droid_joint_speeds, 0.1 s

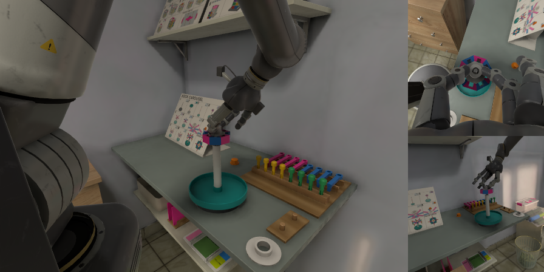R joints 92 21 38 110 10 74 -48, 438 -299 260, 47 45 -76, 71 -70 3, 21, tips 0 -24 175, 30 94 176, 0 20 177, -30 94 176. Torso joints 696. Base. Camera -177 -198 444, 94 -9 -33, -11 -99 -4

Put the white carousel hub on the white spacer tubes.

[-0.04, 0.08, -0.03, 0.04, 0.03, -0.13, 0.00, 0.96, 0.000, 0.000, 0.000, 0.000, 0.000, 0.000, 0.000, 0.000, 0.000, 0.000, 0.000, 0.000, 0.000, 0.000, 0.000, 0.00]
